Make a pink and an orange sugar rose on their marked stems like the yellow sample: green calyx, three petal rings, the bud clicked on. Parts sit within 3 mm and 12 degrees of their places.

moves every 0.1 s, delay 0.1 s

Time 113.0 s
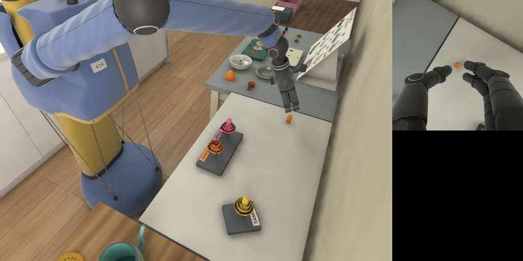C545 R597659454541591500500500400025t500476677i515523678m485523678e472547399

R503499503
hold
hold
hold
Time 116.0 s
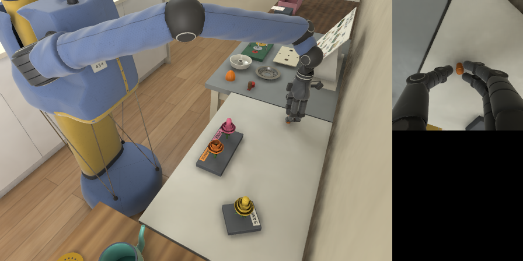C545 R602675455500600500500500400018t500480677i515520678m485520678e492567433

Rt500506500i500495500m500494500
Rt500506500i500495500m500495500
Rt500501500i500495500
Rt500504498i500497499m500497498
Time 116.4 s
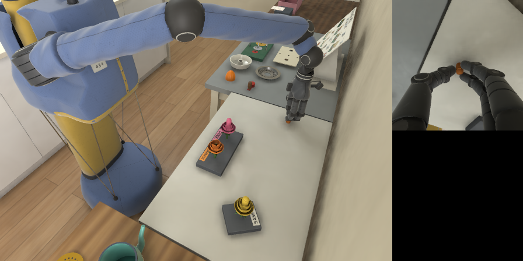C545 R602675455500600500500500400008t500485677i515515678m485516679e492567433

Rt500508496i500495497m500494497
Rt500511495i500493497m500492497
Ri500493497
hold
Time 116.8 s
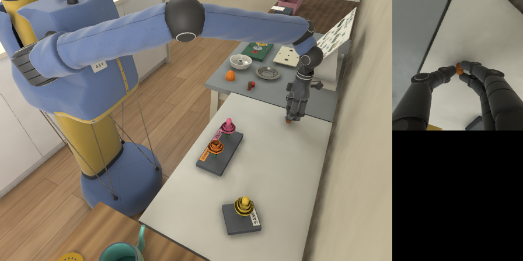C545 R602675455500600500500500400005t500486676i515514678m485514678e492568433

hold
R499492501
R499483500
R496472499
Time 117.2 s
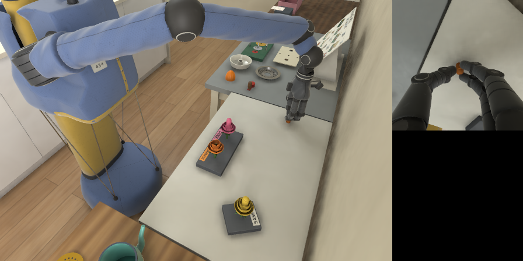C545 R602674455500600500500500400005t500487676i515514678m485514678e492567433

R490467496
R478470487
R465476478
R456483472
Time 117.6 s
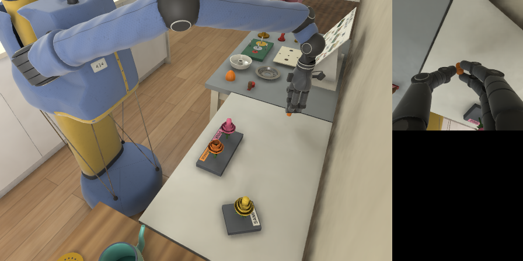C545 R598662452500600499500499400005t500487676i515514678m485514678e487557429

R453487471
R453489471
R453490472
R454490472
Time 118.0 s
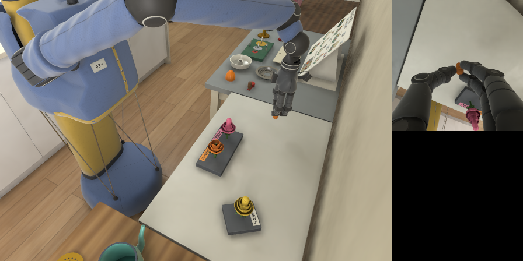C545 R579656440501600500500500400005t500487676i515514678m485514678e474545406

R454490472
R453490472
R453490472
R453489472
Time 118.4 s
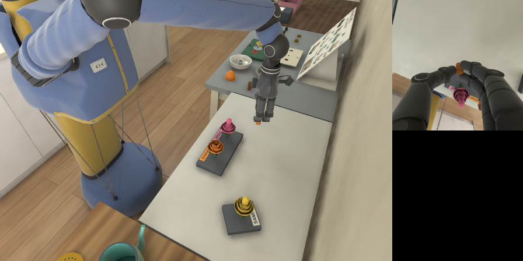C545 R559652427501600500500500400005t500487676i515514678m485514678e458538386

R454489472
R454489472
R455490473
R459491475
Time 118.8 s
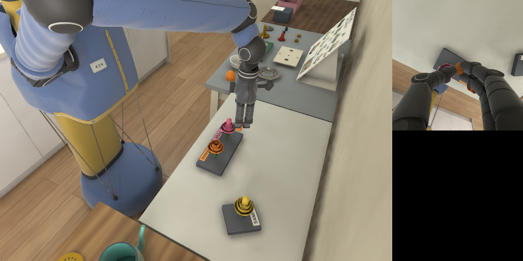C545 R539648415501600500500500400005t500487676i515514678m485514678e440534370

R463492478
R469493482
R475493485
R483495490
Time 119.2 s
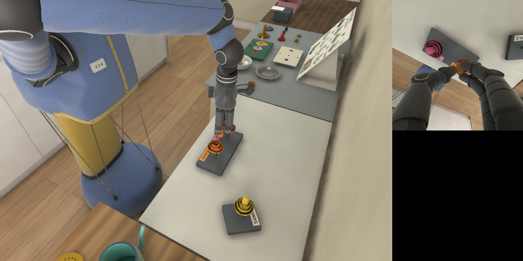C545 R523645405501600500500500400005t500487676i515514678m485514678e425532360

R489497495
R494498497
R497498499
hold
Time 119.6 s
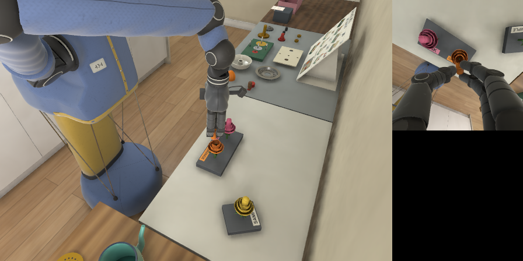C545 R518644401500600500500500400005t500487676i515514678m485514678e420532357

R499498501
hold
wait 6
R500498503
hold
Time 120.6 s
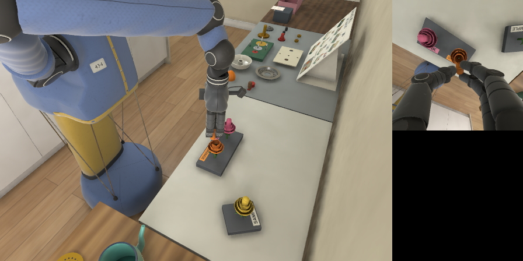C545 R518643401500600500500500400005t500487676i515514678m485514678e419532357

hold
hold
R503502502
R507505502e507503502
R508507502
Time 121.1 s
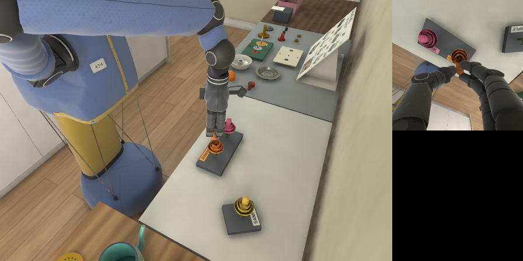C545 R518644401500600500500500400005t500487676i515514678m485514678e420532357

R505507502
R502507501
R500506501
R499506501
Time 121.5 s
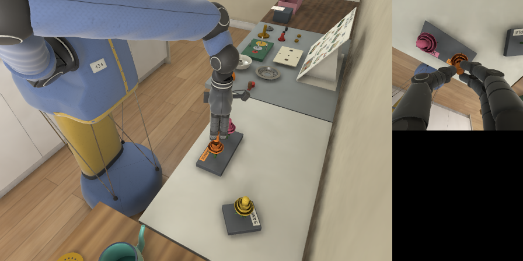C545 R521647401500600500500500400005t500487676i515514678m485514678e423533358

R499506502
R500507502
R500507502
R499506501
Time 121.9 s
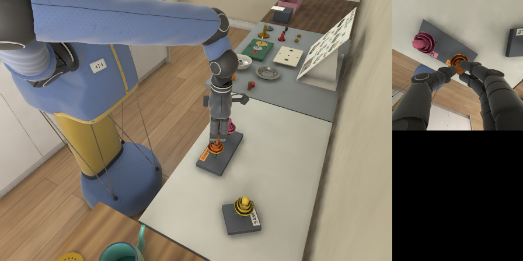C545 R521651401500600500500500400005t500487676i515514678m485514678e424535357

R499507500
R500507500
hold
hold
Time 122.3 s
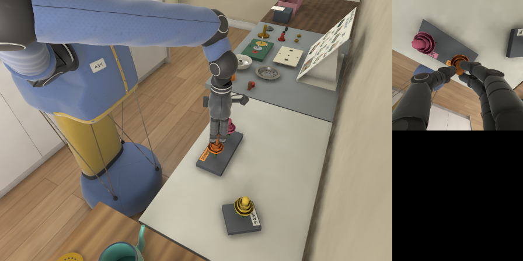C545 R521651401500600500500500400005t500486676i515513677m485513677e424536357

hold
R499503500
R499500500
R499498500
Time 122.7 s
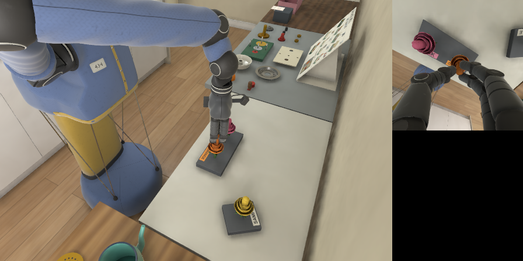C545 R521651401500600500500500400005t500486676i515513677m485513677e424536357

R499496501
R499495501
R500494501
hold
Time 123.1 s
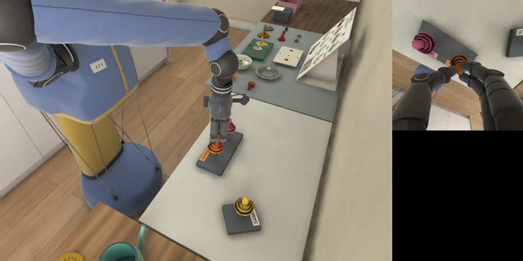C545 R521650401500600500500500400005t500487676i515514678m485514678e424535357

hold
R499499501
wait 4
R499499500
R499501500
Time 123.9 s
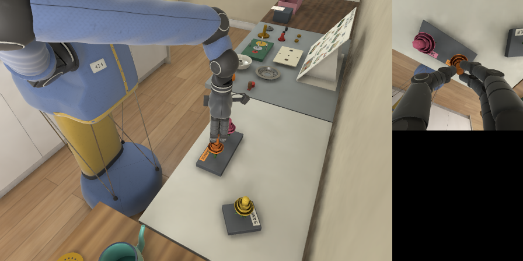C545 R521650401500600500500500400005t500487676i515514678m485514678e424535357

R499502501
R500502502
R500502502
R500503501m500492497
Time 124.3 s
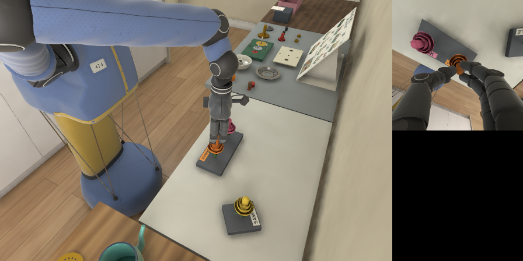C545 R521651400500600500500500400005t500487676i515514678m485514678e424536356

R499503501
R499503501
R500502501
R500501501
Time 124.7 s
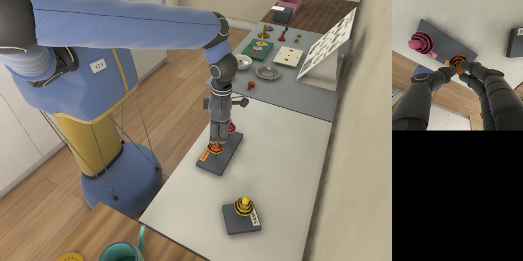C545 R521653400500600500500500400005t500487676i515514678m485514678e424537356

hold
hold
hold
R499500502t500510496i500492497m500491496
R499502502
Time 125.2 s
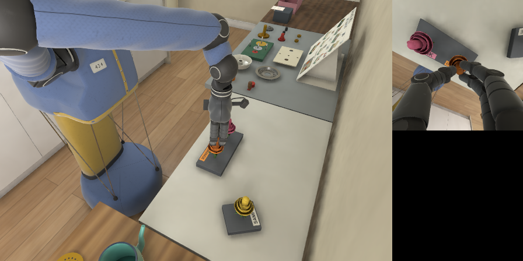C545 R521653400500600500500500400005t500487676i515514678m485514678e424537356

R500503501t500511496
R500504501i500492497
hold
hold
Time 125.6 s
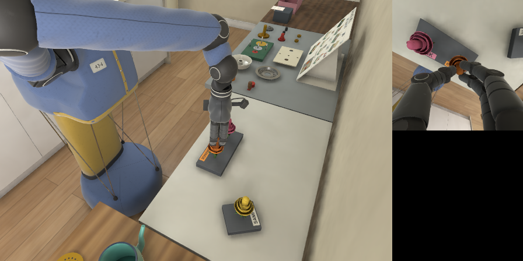C545 R521654401500600500500500400004t500487676i515513677m485513677e425537356

hold
hold
R499504500
Re501501500
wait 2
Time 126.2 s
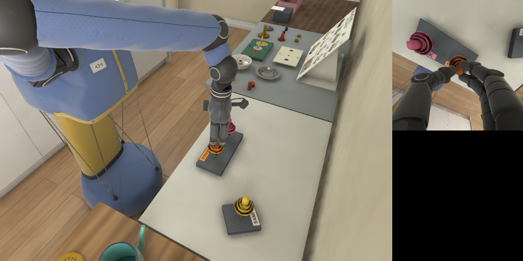C545 R521654401500600500500500400004t500487676i515513677m485513677e425537356

R499502500t500510497i500493498m500493498
R499500500t500507497i500495498m500494498
R499499500t500506498i500496499m500495499
R499498501t500505498i500497499m500496499
R499496501m500497499
R499495501t500504499i500498499
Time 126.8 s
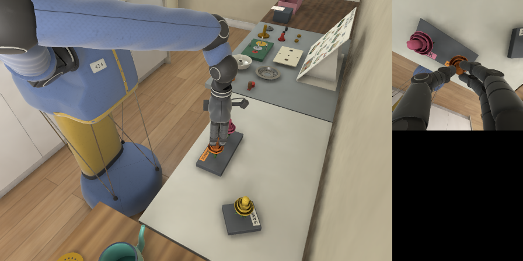C545 R521654401500600500500500400005t500486677i515513678m485513678e424537356

Rm500497499
Rm500498499
R500498501
Ri500499500
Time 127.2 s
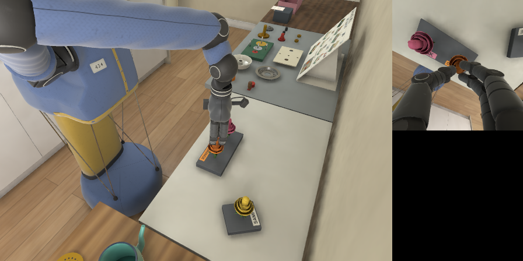C545 R521653401500600500500500400004t500486677i515513677m485512677e424536356

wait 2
Rt500502499m500499500
Rt500501500i500500499m500500501
Rt500498500i500502500m500502500
Rt500497500i500503500m500503500
Rt500496499i500505500m500505499
Rt500492499i500509500m500509500
Rt500490500i500510501m500510501
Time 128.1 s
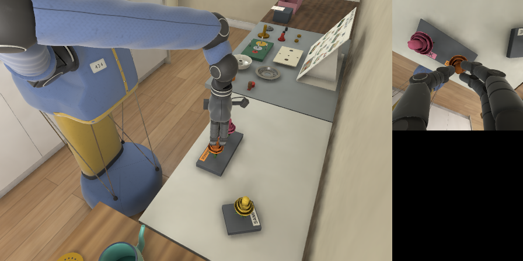C545 R521653400500600500500500400012t500482677i515516677m485516677e424536356

Rt500492500m500508501
hold
hold
Rm500501500
Rm500501500
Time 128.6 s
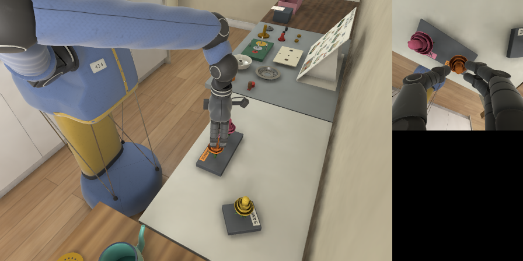C545 R521653400500600500500500400030t500473677i515525678m485525678e424536356

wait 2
R499490501t500492500i500509500m500508500
R499482501t500484500i500517500m500517500
R497472503500500499500t500482500i500519500m500519500
R495466504499500497500
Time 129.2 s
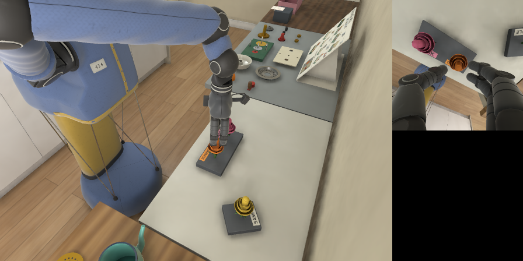C545 R521648400500600500500500400052t500462677i515536678m485536678e423535357

R491464504497500491500
R487465505495500486500e460486491
R483466507494500483500
R481468508494500483500
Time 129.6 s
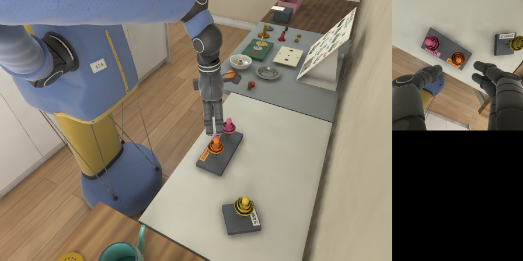C545 R517633402515599495500495400069t500454677i515545678m485545678e411528355

R482473508495500485500
R485478507496500488500
R489484505497500491500
R493489504498500494500
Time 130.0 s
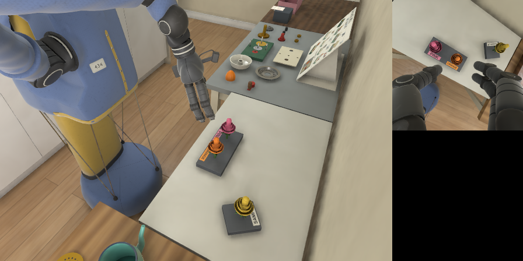C545 R510622404536593488498488401070t500453677i515545678m485546678e394525352

R496494502499500497500
R497497502499500499500
hold
hold
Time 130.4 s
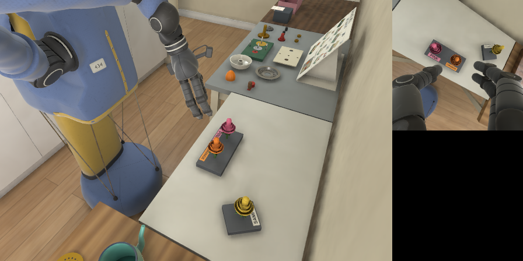C545 R509620404540591486497486401070t500453677i515545678m485546678e390524351

hold
hold
hold
hold
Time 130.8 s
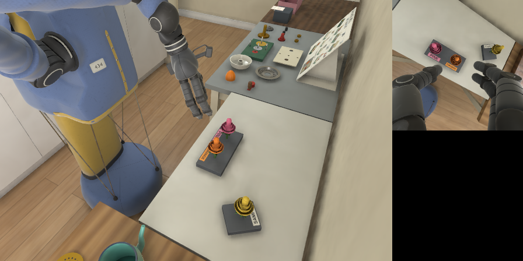C545 R509620404540591486497486401070t500453677i515545678m485546678e390524351

hold
hold
hold
hold
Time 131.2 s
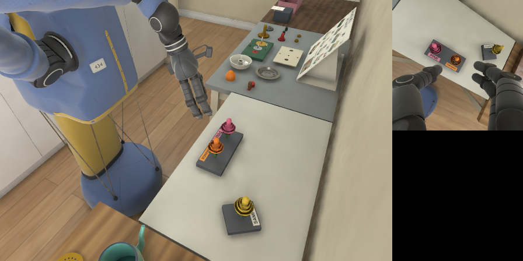C545 R509620404540591486497486401070t500453677i515545678m485546678e390524351

done
